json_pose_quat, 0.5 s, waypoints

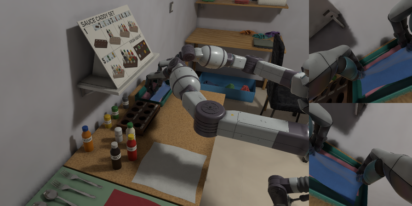R 978 -365 76, 22 0 -98, 98 0 22, 0, tips 21 42 155, 30 60 154, 6 59 153. L 978 -176 73, 21 0 -98, -98 0 -21, 0, tips 20 -44 155, 28 -62 155, 6 -59 153. Base. Camera 525 982 768, 30 -79 -53, -94 -35 0
{"right": {"position": [0.978, -0.365, 0.076], "rotation": [0.078, 0.703, 0.703, 0.078], "gripper": 0.000, "thumb": [0.021, 0.042, 0.155], "index": [0.030, 0.060, 0.154], "middle": [0.006, 0.059, 0.153]}, "left": {"position": [0.978, -0.176, 0.073], "rotation": [0.075, -0.704, 0.702, -0.076], "gripper": 0.000, "thumb": [0.020, -0.044, 0.155], "index": [0.028, -0.062, 0.155], "middle": [0.006, -0.059, 0.153]}, "base": [0.000, 0.000, 0.000]}

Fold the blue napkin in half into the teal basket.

{"right": {"position": [1.001, -0.364, 0.054], "rotation": [0.062, 0.704, 0.705, 0.063], "thumb": [0.025, 0.079, 0.140], "index": [0.028, 0.042, 0.145], "middle": [0.007, 0.052, 0.150]}, "left": {"position": [1.001, -0.176, 0.054], "rotation": [0.061, -0.706, 0.703, -0.065], "thumb": [0.025, -0.081, 0.140], "index": [0.029, -0.042, 0.146], "middle": [0.007, -0.051, 0.150]}}
